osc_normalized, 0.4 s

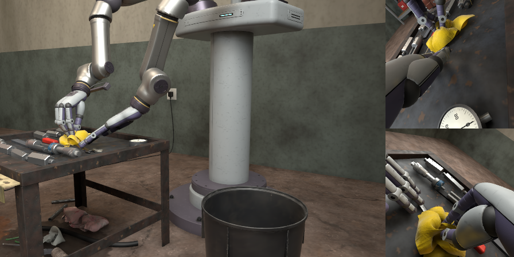R 566 -222 39, 9 16 -98, 90 41 14, 0, tips 17 45 137, 23 63 140, 6 60 140, -12 51 132. L 489 -56 -13, 2 1 -100, -71 71 -1, 35, tips 61 -114 82, 34 -159 105, 5 -173 107, -22 -160 106. Camera 1004 777 211, -70 -70 -15, -70 71 0

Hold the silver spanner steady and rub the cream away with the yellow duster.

[0.024, 0.078, 0.083, 0.000, 0.000, 0.000, 0.99, 0.000, 0.000, 0.000, 0.000, 0.000, 0.000, 0.000, 0.000, 0.000, 0.000, 0.000, 0.000, -0.008, 0.000, -0.008, 0.000, 0.000, 0.000, 0.39, 0.000, 0.000, 0.000, 0.000, 0.000, 0.000, 0.000, 0.000, 0.000, 0.000, 0.000, 0.000]
